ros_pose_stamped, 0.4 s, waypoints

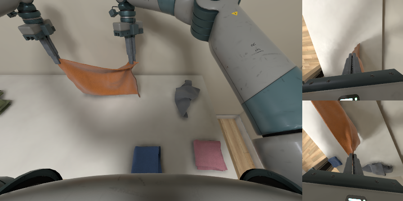R 634 97 1111, -31 -1 -95, 72 -66 -23, 5. L 634 472 1112, -17 0 -99, 99 0 -17, 3. Base. Head 0 55. Camera 130 3 1489, 57 0 -82, 0 -100 0
right_pose: {position: {x: 0.6341, y: 0.0975, z: 1.1106}, orientation: {x: -0.900, y: -0.408, z: 0.143, w: 0.062}}
right_gripper: {position: 0.0046}
left_pose: {position: {x: 0.6336, y: 0.4716, z: 1.1116}, orientation: {x: -0.704, y: -0.705, z: 0.059, w: 0.060}}
left_gripper: {position: 0.0027}
base: {forward: 0.0000, left: 0.0000, turn_left: 0.000}
head: {pan: 0.000, tilt: 0.960}

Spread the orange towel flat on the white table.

right_pose: {position: {x: 0.5761, y: 0.1070, z: 1.0704}, orientation: {x: -0.900, y: -0.406, z: 0.144, w: 0.063}}
right_gripper: {position: 0.0000}
left_pose: {position: {x: 0.5762, y: 0.4876, z: 1.0718}, orientation: {x: -0.704, y: -0.705, z: 0.061, w: 0.060}}
left_gripper: {position: 0.0000}
base: {forward: 0.0001, left: 0.0000, turn_left: 0.000}
head: {pan: 0.000, tilt: 0.959}
